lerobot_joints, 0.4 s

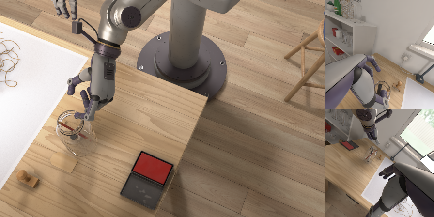R joints -32 30 106 -53 26 48, 546 0 241, 0 0 -100, 93 38 0, 106, tips 16 -12 136, 28 115 137, 5 116 138, -18 116 134. L joints -1 47 57 118 -33 -62, 784 251 234, 66 -34 -67, -39 -92 9, 28, tips 17 -17 124, 26 -86 123, 6 -36 98, -11 -31 87. Camera 920 664 987, -33 -29 -90, -68 73 1
{"right_j1.pos": -32.1, "right_j2.pos": 30.1, "right_j3.pos": 105.7, "right_j4.pos": -52.7, "right_j5.pos": 25.8, "right_j6.pos": 48.4, "right_grip.pos": 100, "right_thumb_x.pos": 16.4, "right_thumb_y.pos": -12.1, "right_thumb_z.pos": 135.7, "right_index_x.pos": 28.4, "right_index_y.pos": 114.7, "right_index_z.pos": 137.3, "right_middle_x.pos": 5.5, "right_middle_y.pos": 115.7, "right_middle_z.pos": 137.9, "right_ring_x.pos": -17.6, "right_ring_y.pos": 115.8, "right_ring_z.pos": 133.9, "left_j1.pos": -1.2, "left_j2.pos": 46.8, "left_j3.pos": 57.3, "left_j4.pos": 118.3, "left_j5.pos": -32.9, "left_j6.pos": -62.1, "left_grip.pos": 26, "left_thumb_x.pos": 17.1, "left_thumb_y.pos": -16.7, "left_thumb_z.pos": 123.8, "left_index_x.pos": 26.1, "left_index_y.pos": -86.3, "left_index_z.pos": 123.2, "left_middle_x.pos": 5.5, "left_middle_y.pos": -36.0, "left_middle_z.pos": 97.5, "left_ring_x.pos": -10.9, "left_ring_y.pos": -30.6, "left_ring_z.pos": 87.2}

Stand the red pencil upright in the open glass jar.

{"right_j1.pos": -32.1, "right_j2.pos": 30.1, "right_j3.pos": 105.7, "right_j4.pos": -52.8, "right_j5.pos": 25.8, "right_j6.pos": 48.5, "right_grip.pos": 100, "right_thumb_x.pos": 16.4, "right_thumb_y.pos": -12.1, "right_thumb_z.pos": 135.7, "right_index_x.pos": 28.4, "right_index_y.pos": 114.7, "right_index_z.pos": 137.3, "right_middle_x.pos": 5.5, "right_middle_y.pos": 115.7, "right_middle_z.pos": 137.9, "right_ring_x.pos": -17.6, "right_ring_y.pos": 115.8, "right_ring_z.pos": 133.9, "left_j1.pos": -2.2, "left_j2.pos": 36.4, "left_j3.pos": 69.9, "left_j4.pos": 115.2, "left_j5.pos": -32.7, "left_j6.pos": -58.0, "left_grip.pos": 33, "left_thumb_x.pos": 16.1, "left_thumb_y.pos": -11.7, "left_thumb_z.pos": 128.8, "left_index_x.pos": 26.3, "left_index_y.pos": -91.1, "left_index_z.pos": 130.5, "left_middle_x.pos": 5.5, "left_middle_y.pos": -36.2, "left_middle_z.pos": 98.0, "left_ring_x.pos": -10.9, "left_ring_y.pos": -30.7, "left_ring_z.pos": 87.2}
